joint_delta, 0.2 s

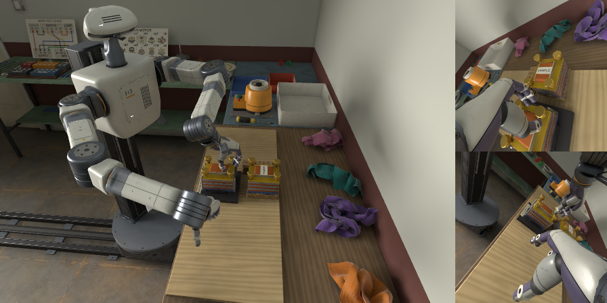R joints 91 34 -93 39 128 -101 -106, 628 -298 142, 0 0 -100, -41 91 0, 96, tips 15 -10 123, 24 103 125, 6 105 125, -10 40 66, -21 39 60. L joints 100 -8 -102 65 80 -111 136, 576 -41 157, 0 0 -100, -36 -93 0, 35, tips 15 -22 125, 24 -71 125, 6 -72 126, -10 -40 66, -21 -39 60. Torso joints 614. Base. Camera 963 -698 807, -41 68 -61, 86 50 -2

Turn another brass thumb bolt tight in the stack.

R500500500501500500501500t500500500i500502500m500500500r500500500l500500500 L472471526416491455538501t500500500i500499500m500500500r500500499l500500500 B500500500
